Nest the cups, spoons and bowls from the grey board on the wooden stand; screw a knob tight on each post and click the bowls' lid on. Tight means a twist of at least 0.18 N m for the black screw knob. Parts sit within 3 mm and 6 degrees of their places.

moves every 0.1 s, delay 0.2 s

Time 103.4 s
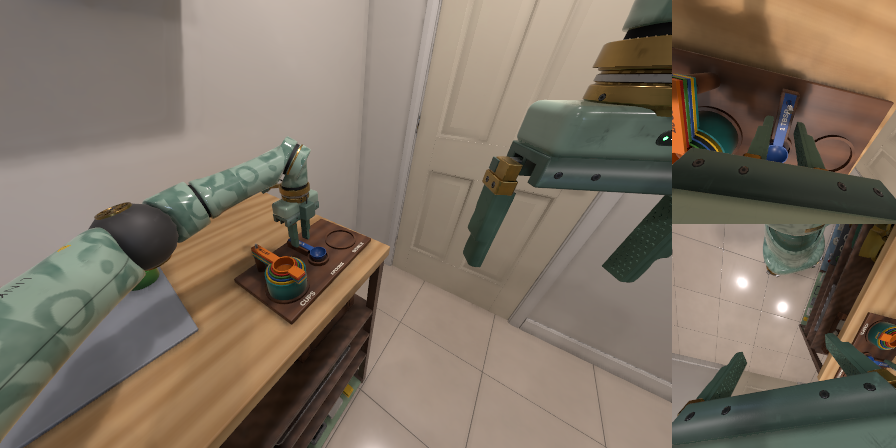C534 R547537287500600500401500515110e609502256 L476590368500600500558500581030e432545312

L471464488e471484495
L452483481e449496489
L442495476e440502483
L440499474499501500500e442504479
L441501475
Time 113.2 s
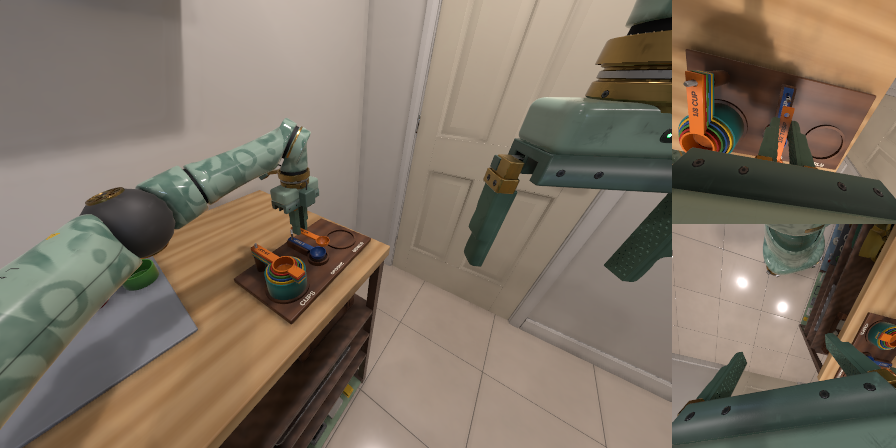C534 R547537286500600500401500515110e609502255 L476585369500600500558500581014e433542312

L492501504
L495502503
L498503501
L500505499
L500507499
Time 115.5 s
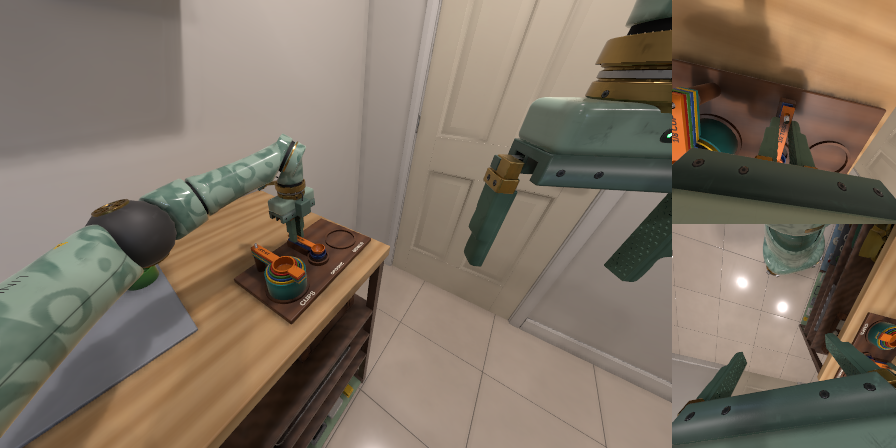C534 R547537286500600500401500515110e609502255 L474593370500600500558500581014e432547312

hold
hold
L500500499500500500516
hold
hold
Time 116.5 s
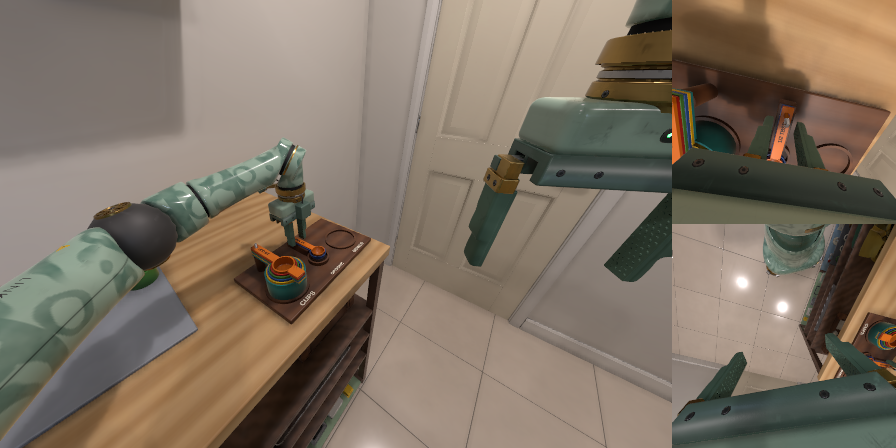C534 R547537286500600500401500515110e609502255 L474594370500600500558500581030e432548312

L487453492
L470465484
L454485476e447499488
L445497472e440507482
L444500470499501500500e442507477
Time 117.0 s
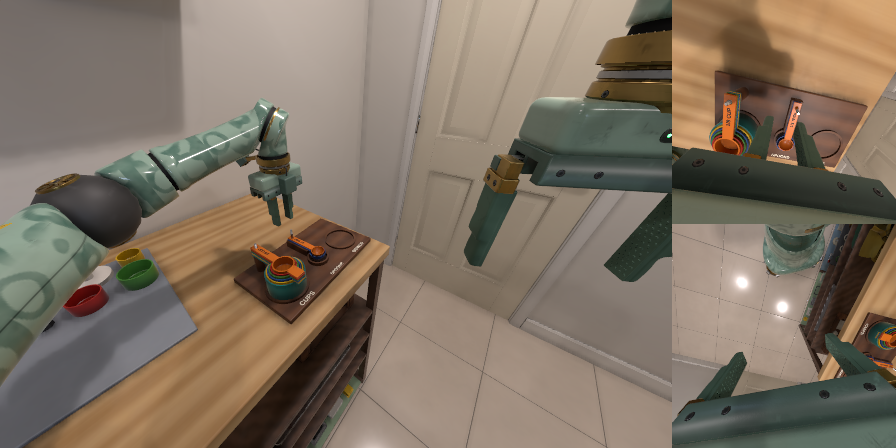C534 R547537287500600500401500515110e609502256 L464576366500600501558499581030e424537310

L444500469
L445501470499501500500
L444501471499502500500
L444501470
L445500470499501500500
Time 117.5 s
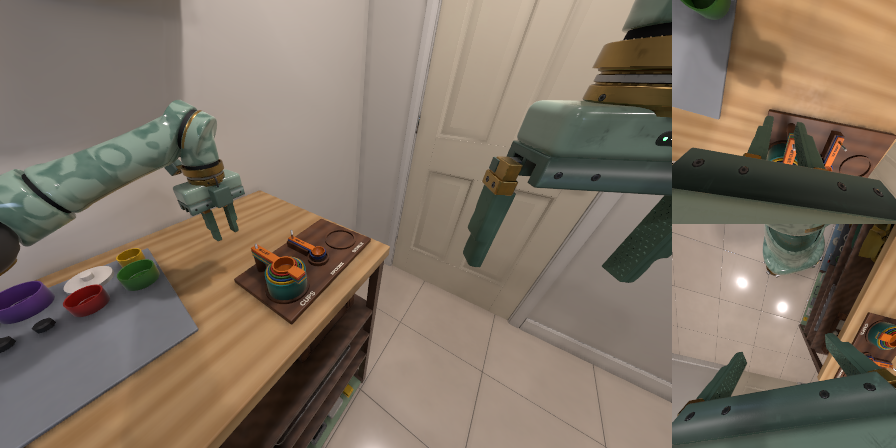C534 R547537287500600500401500515110e609502256 L435576351500600501560499580030e394541298

L444501470499501500500
L444501470499502501500
L445501470
L445500471499501500500
L445500471499502500500
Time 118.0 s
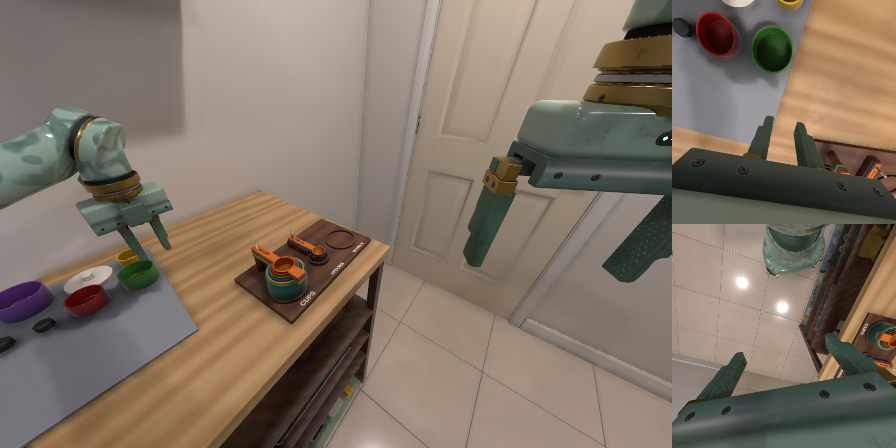C534 R547537287500600500401500515110e609502256 L403577334500600501562499578030e371542272

L444501471
L444501471500501501500
L444500471500501501500
L445500471500502501500
L445500471
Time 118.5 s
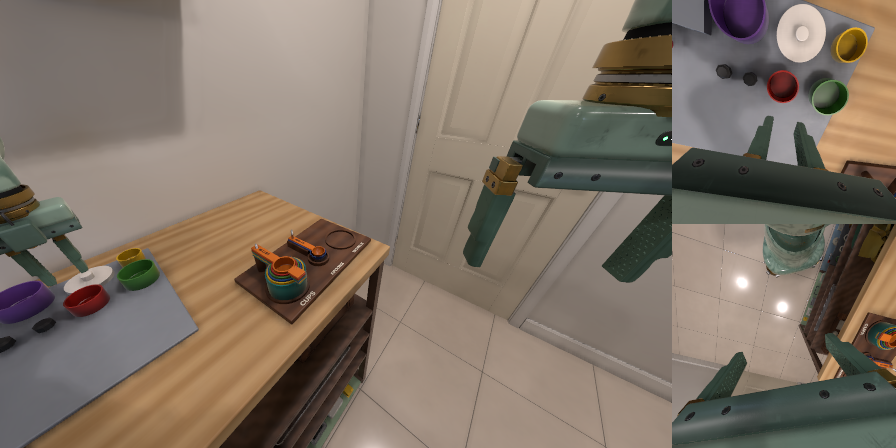C534 R547537287500600500401500515110e609502256 L373577319501600501564499577030e363543250

L444500471
L444500471499501500500
L445500471500502500500
L445500472500502501500
L445501472e501490488
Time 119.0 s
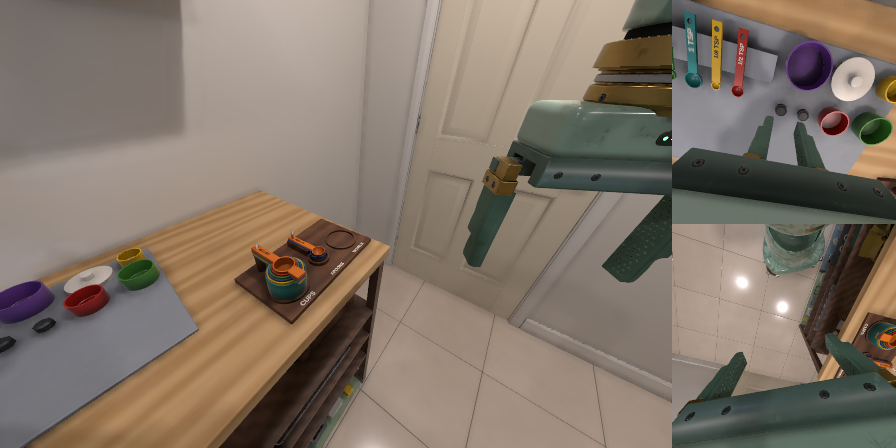C534 R547537287500600500401500515110e609502256 L344577304501600500567499575030e361543237

L446507472
L449513474500501501500
L456520478
L465525483
L475522488
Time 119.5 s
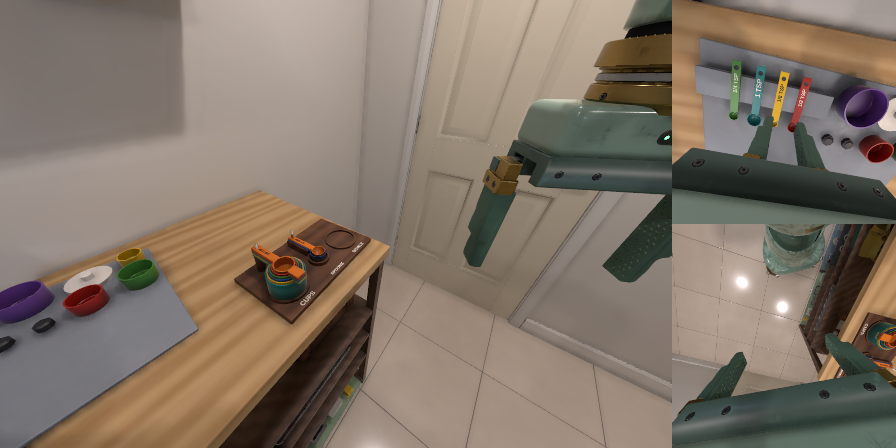C534 R547537287500600500401500515110e609502256 L319581291501600500568499573030e361540234

L483515491
L491508496
L496503499
L499500500
hold
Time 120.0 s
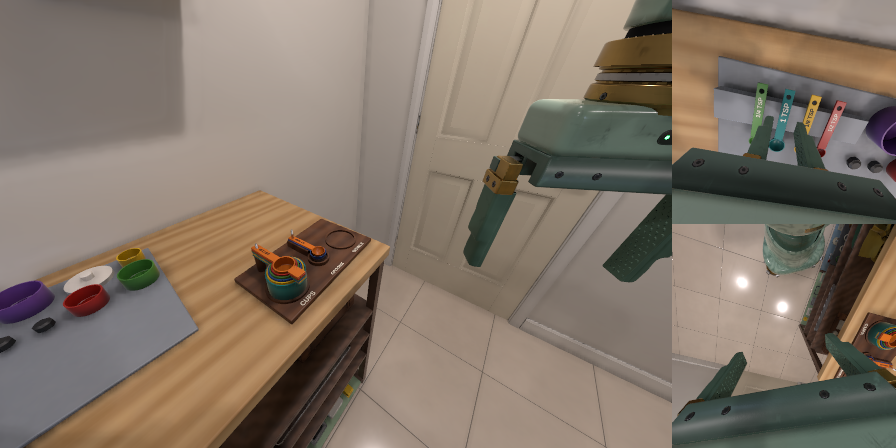C534 R547537287500600500401500515110e609502256 L309590286501600500568500573030e361542237

hold
L498505502
L496510503
L497513503500499500500
L498513501
L499511500
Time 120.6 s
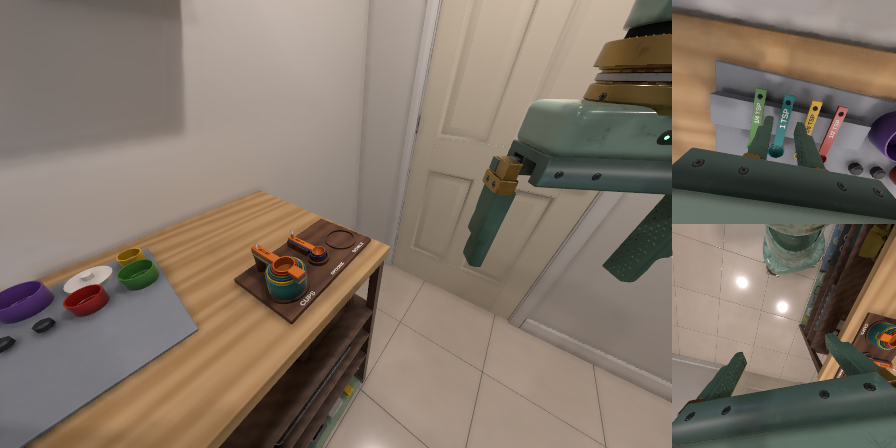C534 R547537287500600500401500515110e609502256 L307593286500600500568500573030e361542238

L500508500
L500504500
L500501499
hold
hold
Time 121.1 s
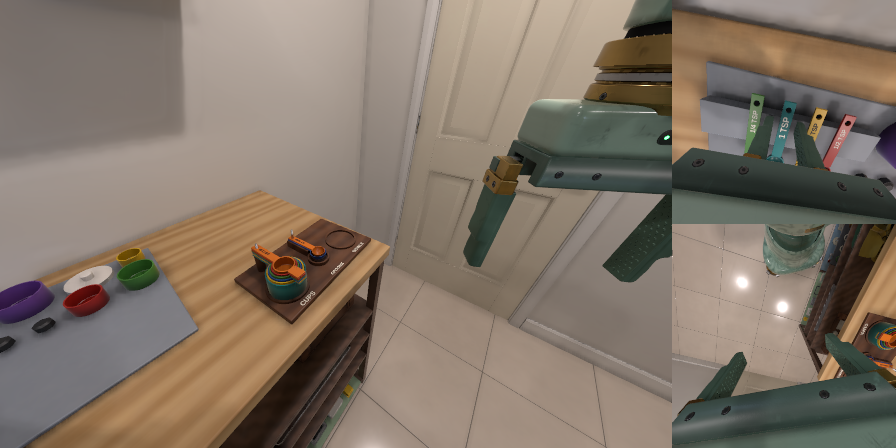C534 R547537287500600500401500515110e609502256 L307598287500600500567500574030e361543239

L500500500
L500500500500500500470
hold
hold
hold
L500496500
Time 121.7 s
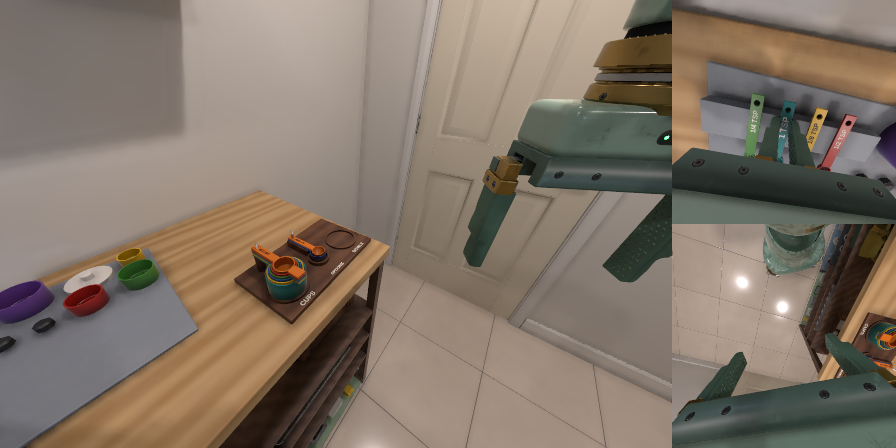C534 R547537287500600500401500515110e609502256 L307598287500600500567500574014e361543239

L500489500
L500482499
L500479499
L500483500
L501491500
hold
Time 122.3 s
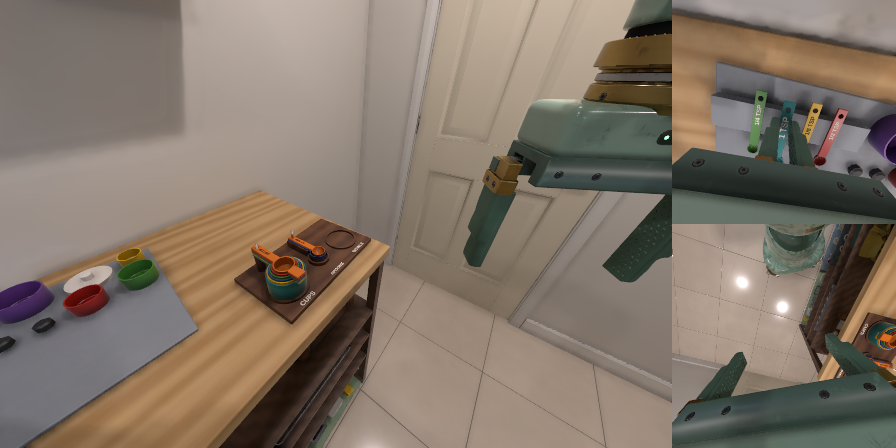C534 R547537287500600500401500515110e609502256 L307591287500600500567500574014e361542239

L500499499
hold
hold
hold
L503486501501500501500
L508473504e499498499
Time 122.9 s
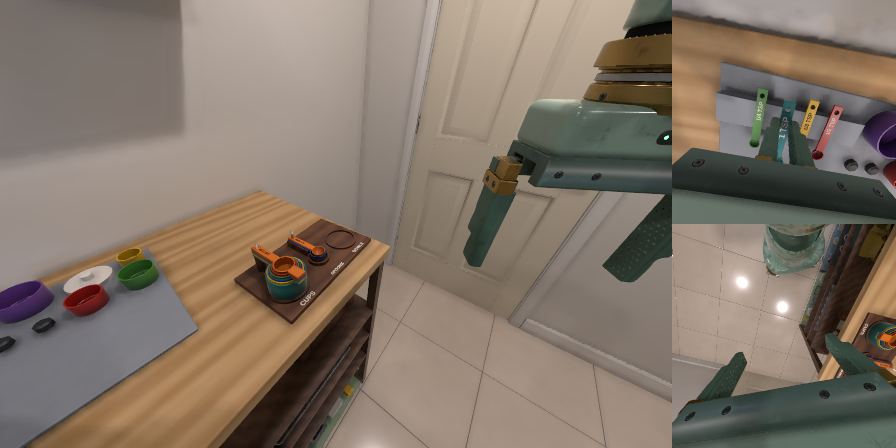C534 R547537287500600500401500515110e609502256 L307589287500600500567500574014e361541239

L521465509e500493496
L536465516e501486491
L548477520
L556491524499499499500
L560498527
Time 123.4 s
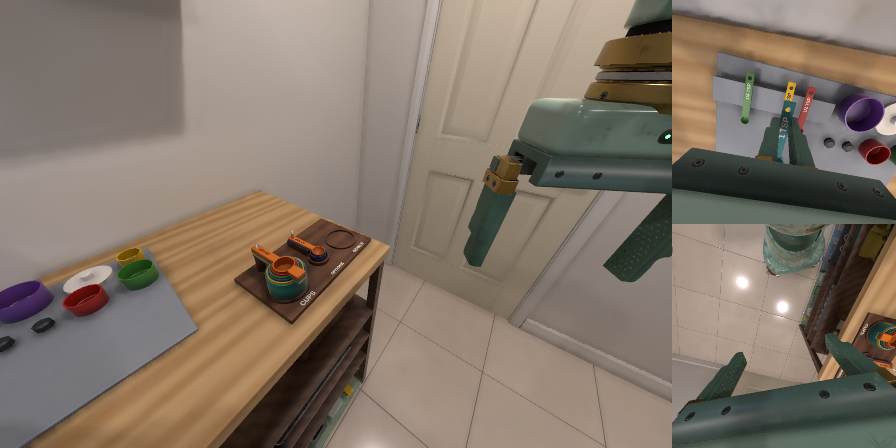C534 R547537287500600500401500515110e609502256 L321573293498600501567501574014e361537235

L561500528500498498500
L561500527
L561500527500498499500
L559500527
L559501527500499499500
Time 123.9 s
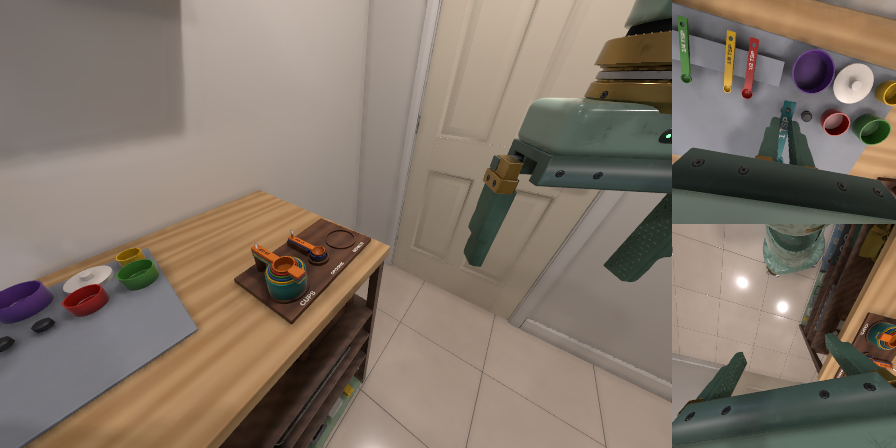C534 R547537287500600500401500515110e609502256 L353573308499600500565500576014e361539239

L559500527500499499500
L560500527500498499500
L560500528e510509543
L559500527500499500500e514505544
L559499527501498500500e518502545
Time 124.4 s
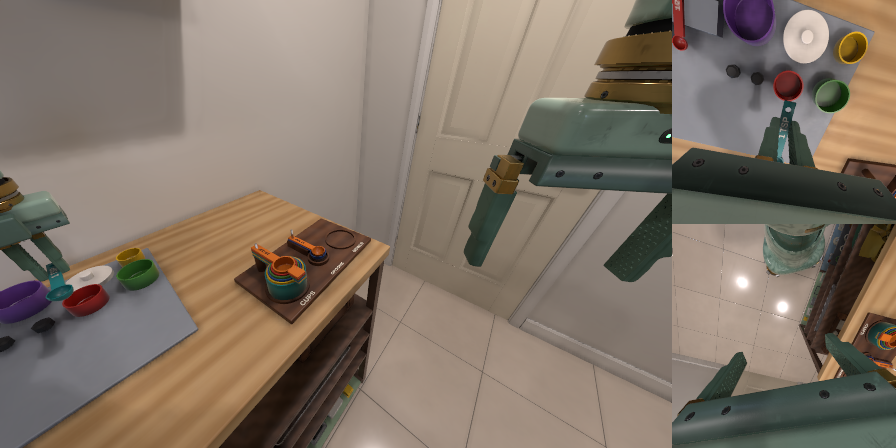C534 R547537287500600500401500515110e609502256 L384574323500600500563500578014e365544258

L559500527e520499542
L559500528500499499500e525492543
L558499527500499499500e528490541
L558499527501498499500e532491540
L558500527
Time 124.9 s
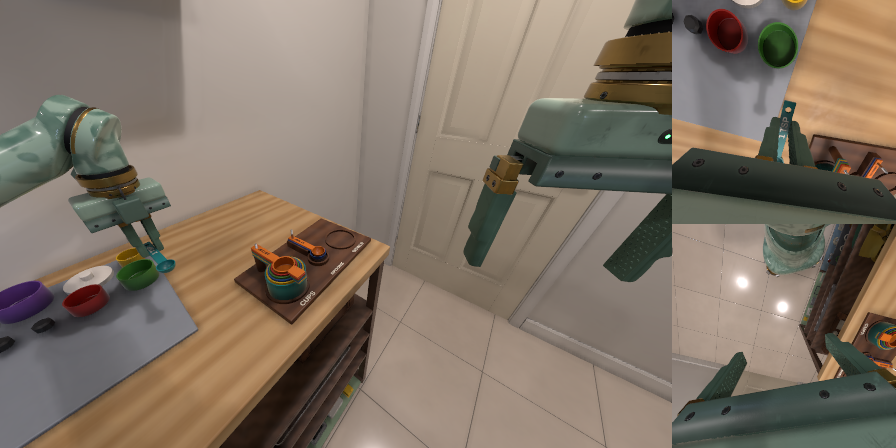C534 R547537287500600500401500515110e609502256 L416574338499600500561501579014e377542282

L559500528500499499500e541494538
L558501527e544494535
L559501528501499500500
L558502528
L559503528501500499500
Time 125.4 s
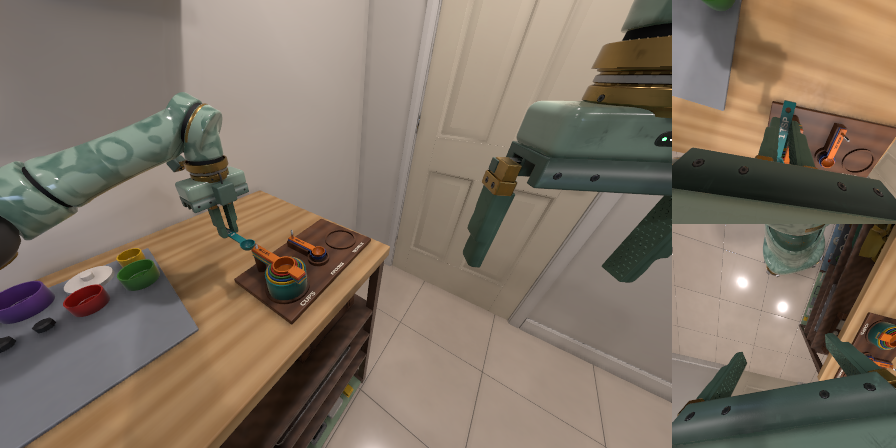C534 R547537287500600500401500515110e609502256 L445574351499600500559501581014e395539298

L558505527
L548514523
L538523518
L524526512
L512521506
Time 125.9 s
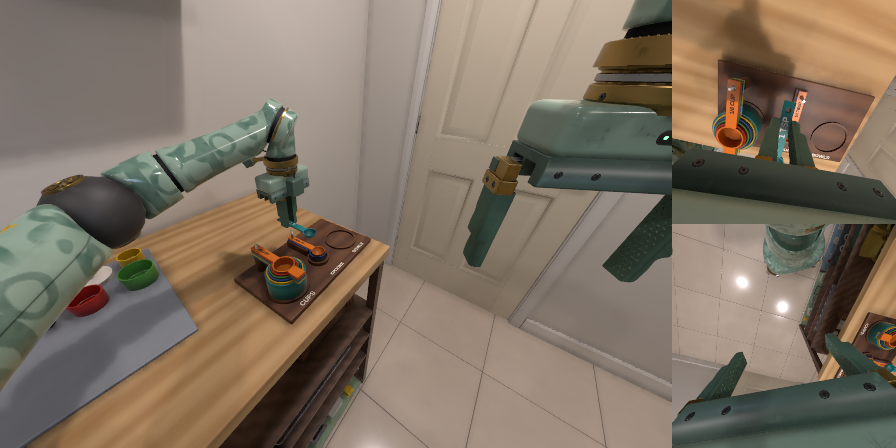C534 R547537287500600500401500515110e609502256 L475579365499600500559501581014e430539311

L504513502
L500505501
hold
hold
hold
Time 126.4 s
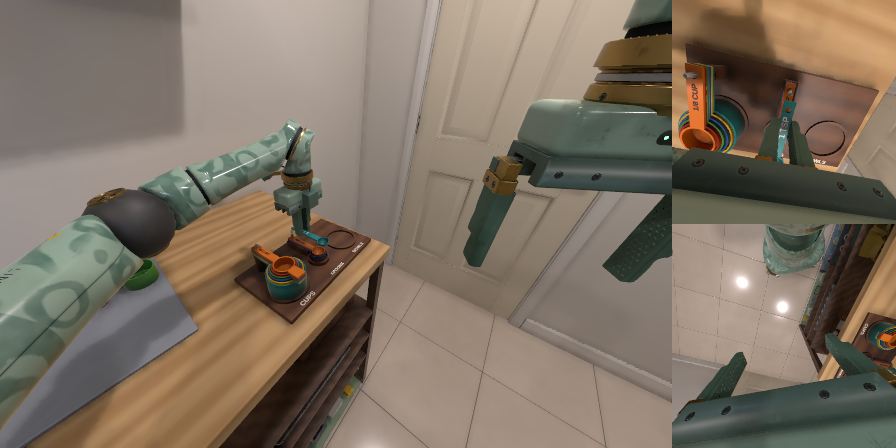C534 R547537287500600500401500515110e609502256 L479586367500600501559500581014e433543312

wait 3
L496500501
L493500504500499500500
L491501505
L492501504
L494502502
L498503501
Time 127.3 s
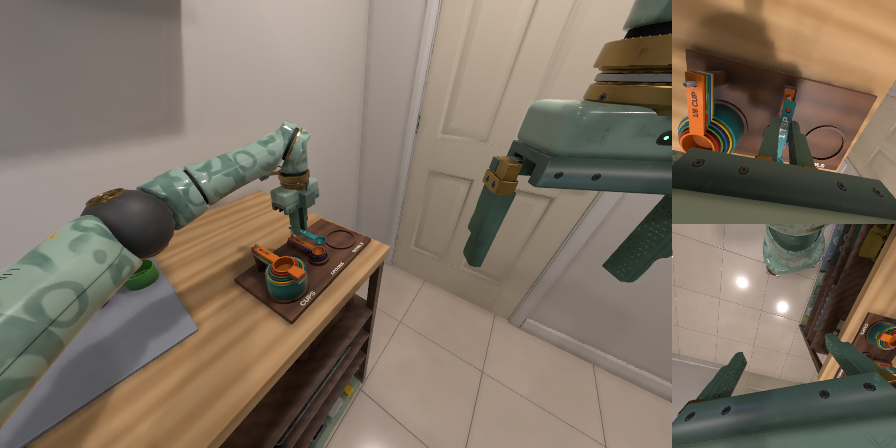C534 R547537287500600500401500515110e609502256 L476586369500600500558500581014e432543312

L500505500
L501507499
L500505499
hold
L500500500
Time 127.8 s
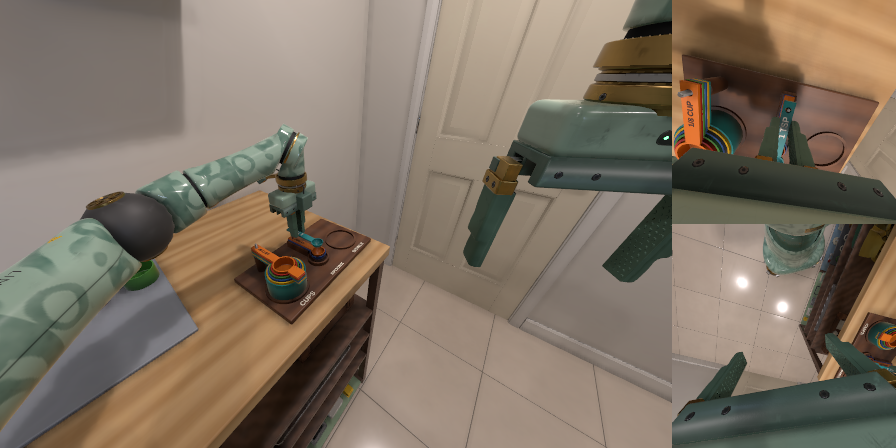C534 R547537287500600500401500515110e609502256 L475589369500600501558500581014e432544312

hold
L500500499
hold
hold
hold
hold
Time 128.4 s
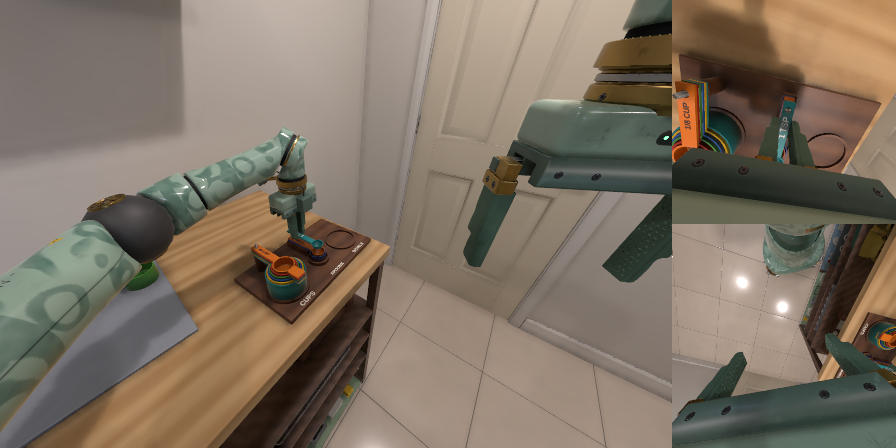C534 R547537287500600500401500515110e609502256 L475589369500600501558500581014e432545312

hold
L501501499
L501503499
L500505499
L500505500
L500505500
L500504499
L499504499
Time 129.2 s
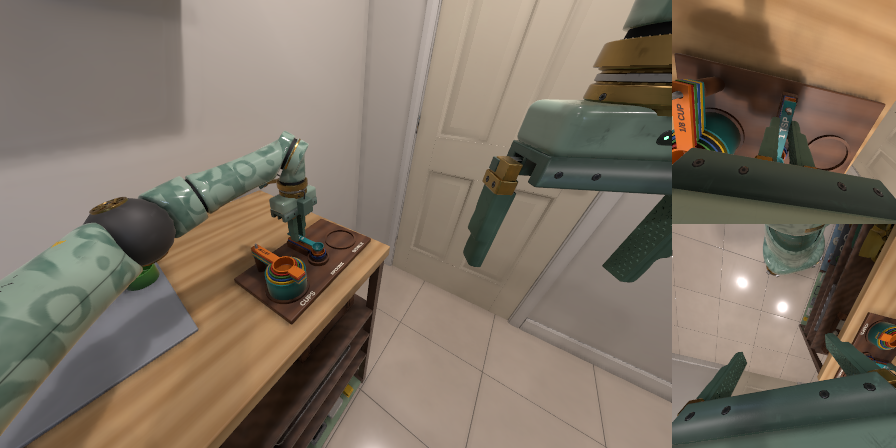C534 R547537287500600500401500515110e609502256 L475592369500600500558500581014e432546312

L499505499
L500504500
hold
L500500499
hold
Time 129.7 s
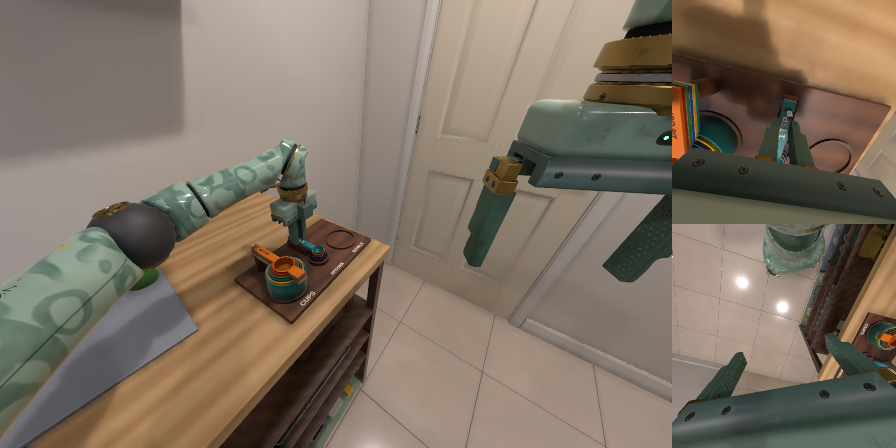C534 R547537287500600500401500515110e609502256 L475594369500600500558500581014e432547312

hold
L500500500500500500516
hold
hold
L500499499
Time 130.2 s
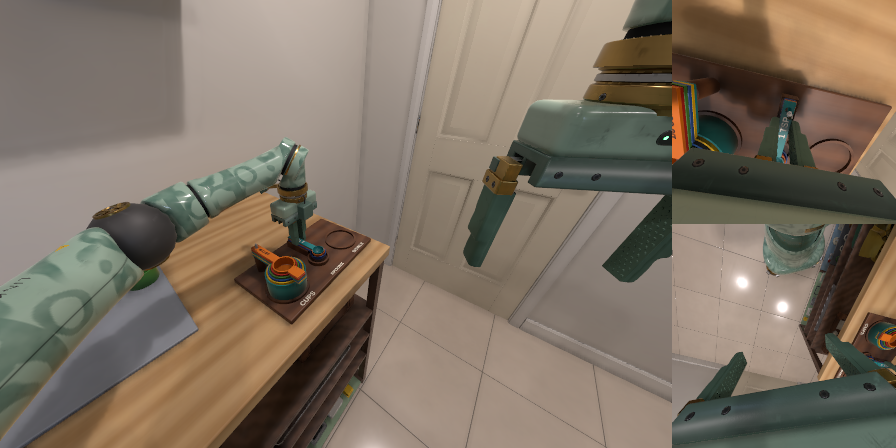C534 R547537287500600500401500515110e609502256 L475594369500600500558500581028e431548312

L500498499
L500488499
L499475499
L493462496499500499500
L484455492
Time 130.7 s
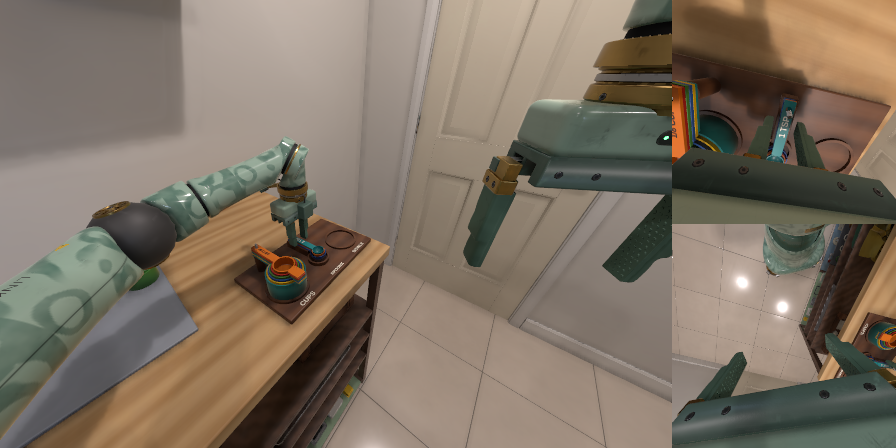C534 R547537287500600500401500515110e609502256 L475591369500600501558500581030e432544312

L467466485500500500500
L451485478e446499487
L441498473499501500500e438507481
L439501472499501500500e441507476
L441500473499501500500
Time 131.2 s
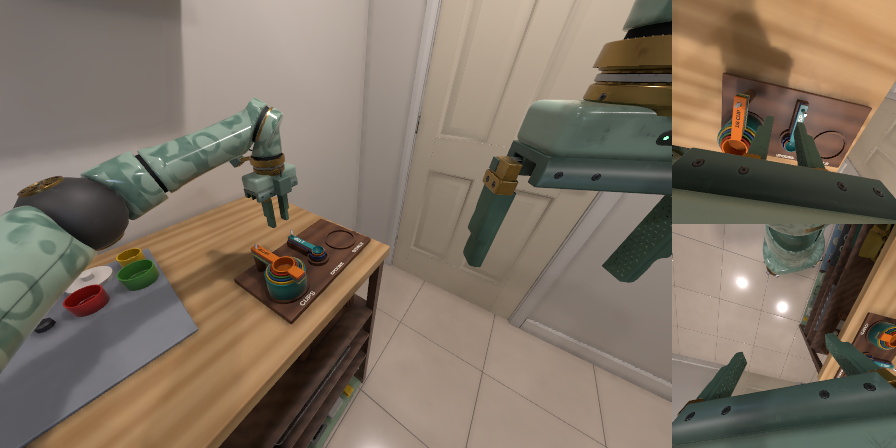C534 R547537287500600500401500515110e609502256 L462576364500600501558499581030e417538309

L441500472499502500500
L441502472
L441502473499502501500
L440501473
L441500473499502500500
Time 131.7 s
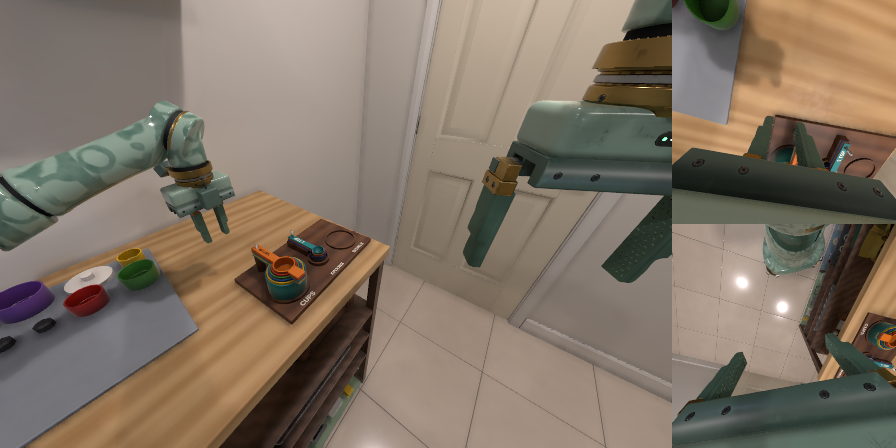C534 R547537287500600500401500515110e609502256 L430577350501600501560499580030e388541293

L441500473
L441501473500502501500
L441501473
L441500473500502501500
L442500474
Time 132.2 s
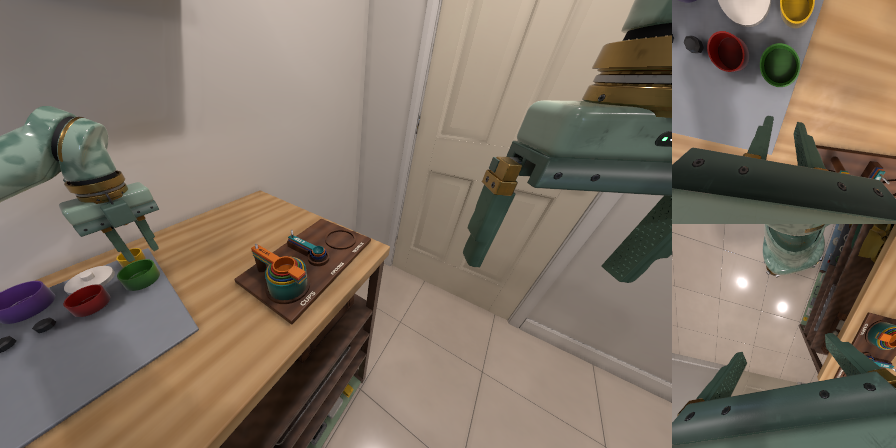C534 R547537287500600500401500515110e609502256 L395577334500600500563499577030e368542267

L441501473499501500500
L441500474499502500500
L442500474
L441500474500501501500
L441500474500502501500
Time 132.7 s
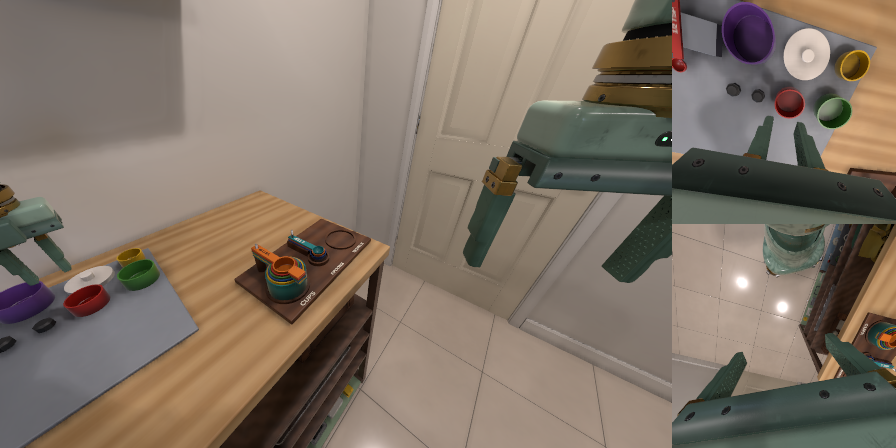C534 R547537287500600500401500515110e609502256 L367577322501600500565499576030e363543252

L442504474
L443510475500501501500e498503490
L449519478e499505493
L460526483
L471523488
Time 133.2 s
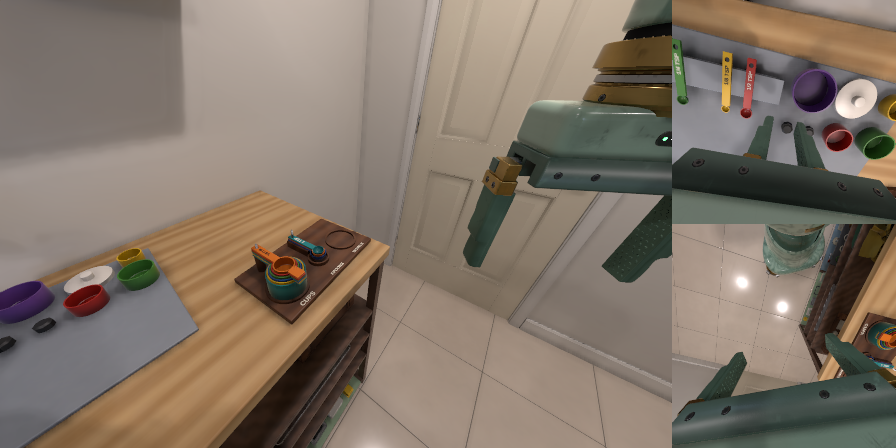C534 R547537287500600500401500515110e609502256 L336579308501600500567499574030e361544243

L479517491
L489510495
L496504498
hold
hold
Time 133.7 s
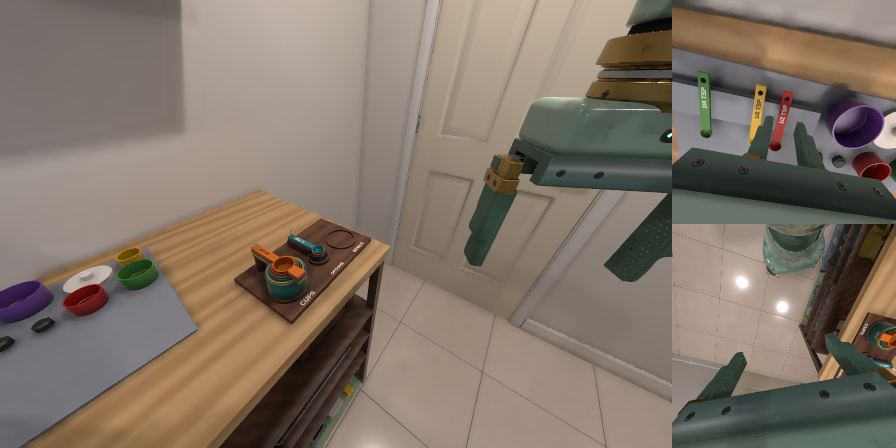C534 R547537286500600500401500515110e609502256 L322590301501600500568500574030e361545242

hold
L497504502
L494508504
L495512504501500500500
L498513502
